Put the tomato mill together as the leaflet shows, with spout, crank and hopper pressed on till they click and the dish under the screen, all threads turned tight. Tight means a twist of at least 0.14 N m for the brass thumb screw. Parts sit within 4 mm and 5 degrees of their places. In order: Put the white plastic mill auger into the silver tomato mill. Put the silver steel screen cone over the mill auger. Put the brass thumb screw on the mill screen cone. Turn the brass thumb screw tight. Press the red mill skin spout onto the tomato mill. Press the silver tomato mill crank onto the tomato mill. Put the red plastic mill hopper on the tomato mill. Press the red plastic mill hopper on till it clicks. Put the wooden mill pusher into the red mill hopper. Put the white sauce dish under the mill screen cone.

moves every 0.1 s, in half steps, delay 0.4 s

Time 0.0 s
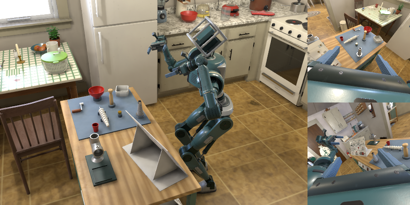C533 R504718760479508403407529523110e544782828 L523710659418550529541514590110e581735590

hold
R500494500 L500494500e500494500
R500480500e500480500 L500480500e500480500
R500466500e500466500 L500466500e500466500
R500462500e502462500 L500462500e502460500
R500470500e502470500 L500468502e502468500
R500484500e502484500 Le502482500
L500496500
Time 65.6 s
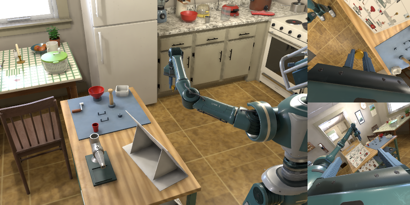C533 R688680617400508505507528596110e761743588 L527716620500600500412500547024e543689553

B458523482
B452528480
B447530478
B444532476
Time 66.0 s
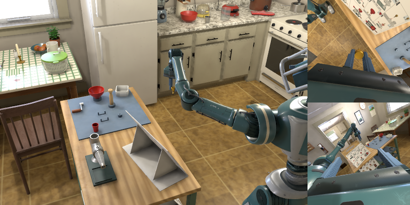C533 R687680608401508508509529595110e760743579 L527716616500600500413500549024e542689549

B443533476
B444532476
B446531477
B449529478
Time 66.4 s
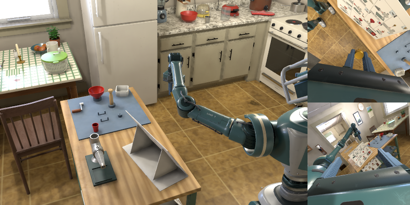C533 R684680583401508514516529595110e756743551 L525716601500600500416500554024e536689535

B454526480
B461522483
B469518487
B477513490
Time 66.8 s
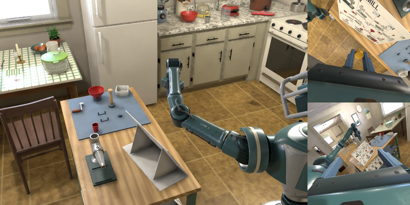C533 R680680555403508521523528593110e749743518 L522716584500600500420500560024e528689517

B487508494
hold
B499503499
B499507497
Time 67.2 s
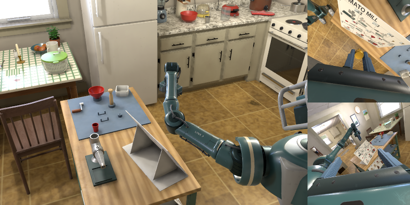C533 R675680536404508526527528592110e741743491 L519716573500600500423500564024e520689504

B497512495
B496517494
B495522492
B494525491
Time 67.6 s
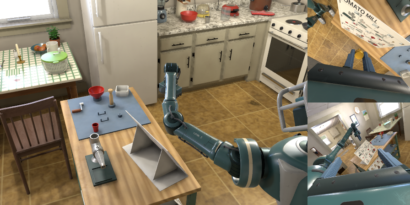C533 R675680535404508527528529592110e740743490 L519716573500600500424500565024e520689503

B494528489
B493531488
B493534488
B493536487
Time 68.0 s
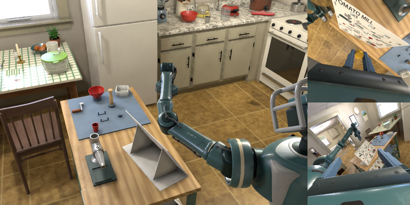C533 R668680532405508529530529591110e734743487 L513716574500600500425500566024e514689504

B493536486
B492536486
B492537486
B493536486
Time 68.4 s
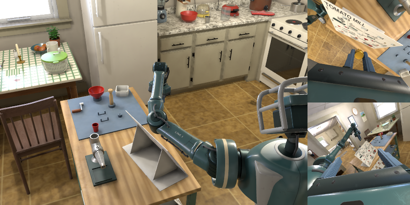C533 R657680529406508532533529590110e722743481 L504716576500600500428500569024e503689506

B493535487
B493533488
B493531488
B494528489
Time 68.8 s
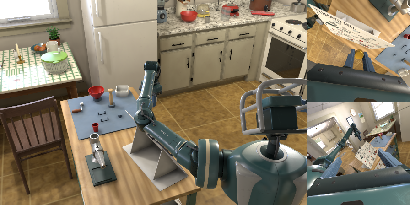C533 R645680525407508536537528588110e708743474 L493716578500600500431500572024e489689509

B495524491
B496521492
B497517494
B497512496
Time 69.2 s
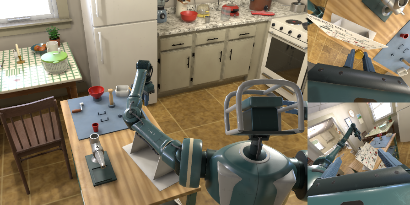C533 R633680522409508540540528587110e694743469 L484716581500600500433500575024e477689512

B498507497
hold
hold
hold
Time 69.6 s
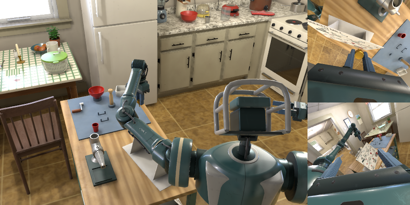C533 R627680521409508542542529586110e685743466 L479716583500600500435500576024e470689515

hold
hold
L466528485500498500500
L430556470500496500500
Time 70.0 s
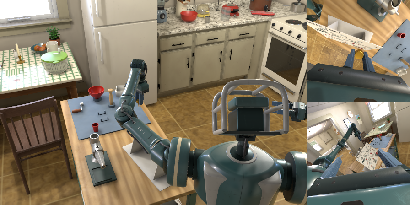C533 R626680520410508542542529586110e684743465 L479716584500600500435500576024e468689515

L412568464500494498500
L415566465500494498500
L419564467500494500500
L421564466500494500500
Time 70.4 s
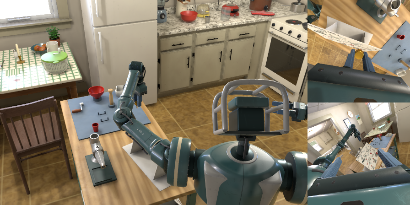C533 R626680520410508542542529586110e684743465 L474720581499600500435500576024e466690513

L419564467500496500500
L417564465500494500500
L417564465500494500500
L419564467500494500500
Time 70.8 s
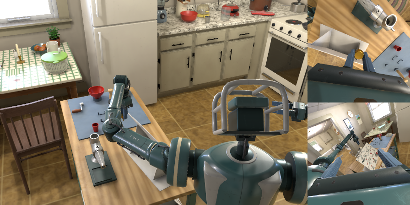C533 R626680520410508542542529586110e684743465 L455734574500600500431500573024e455697502

L419564467500494500500
L423562468
L439548474500496502500
L459530482
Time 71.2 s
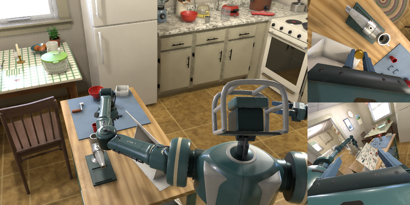C533 R626680520410508542542529586110e684743465 L437749566500600500428500570024e450700493

L479514490
hold
hold
hold
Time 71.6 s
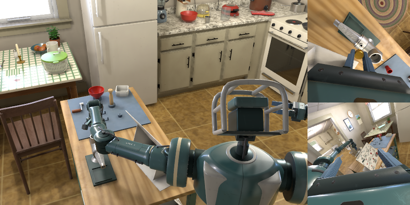C533 R626680520410508542542529586110e684743465 L422761560500600500426500567024e448702490

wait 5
L502500502
hold
hold
hold
L501506506500498498500
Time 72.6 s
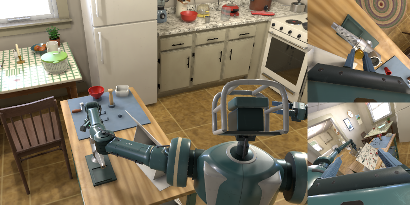C533 R626680520410508542542529586110e684743465 L420762559500600500426500567024e447702489

L502514510502496498500
L502518508
L500518502
L500518500
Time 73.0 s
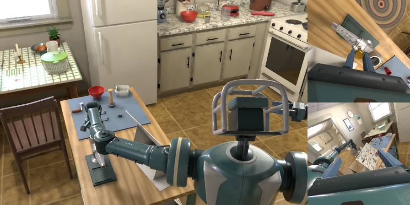C533 R626680520410508542542529586110e684743465 L421762559500600500426500567024e448702489

L500516500
L502514500
L502512500
hold
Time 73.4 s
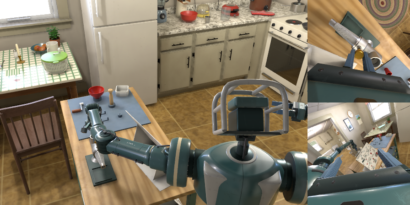C533 R626680520410508542542529586110e684743465 L421765561501600501425500566024e449704491

hold
hold
hold
L502502502498500500500
